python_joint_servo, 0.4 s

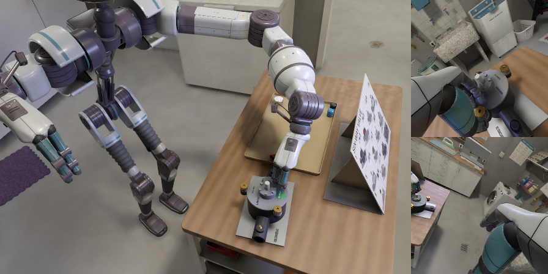R joints 103 94 -42 126 -88 87 -146, 496 -454 1294, 0 0 -100, 100 0 0, 119, tips 21 -14 152, 30 130 154, 6 130 155. L joints 105 35 -89 79 106 -54 -40, 812 54 923, -1 1 -100, -23 97 1, 29, tips 21 -31 153, 34 -81 155, 9 -82 154. Torso joints 465. Base. Camera 1124 -569 1795, -52 49 -69, 76 64 -12
right.servo_j([1.798, 1.645, -0.738, 2.206, -1.534, 1.524, -2.555])
right.gripper.move(0.119)
right.move_thumb(0.021, -0.014, 0.152)
right.move_index(0.030, 0.130, 0.154)
right.move_middle(0.006, 0.130, 0.155)
left.servo_j([1.826, 0.604, -1.551, 1.383, 1.844, -0.948, -0.704])
left.gripper.move(0.029)
left.move_thumb(0.021, -0.031, 0.153)
left.move_index(0.034, -0.081, 0.155)
left.move_middle(0.009, -0.082, 0.154)
torso.move(0.465)
base.move(0.000, 0.000, 0.000)

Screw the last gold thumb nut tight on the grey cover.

right.servo_j([1.800, 1.645, -0.735, 2.207, -1.533, 1.528, -2.555])
left.servo_j([1.955, 0.664, -1.761, 1.585, 1.445, -0.710, 0.140])
left.gripper.move(0.030)
left.move_thumb(0.021, -0.032, 0.154)
left.move_index(0.033, -0.083, 0.155)
left.move_middle(0.009, -0.084, 0.154)
torso.move(0.464)
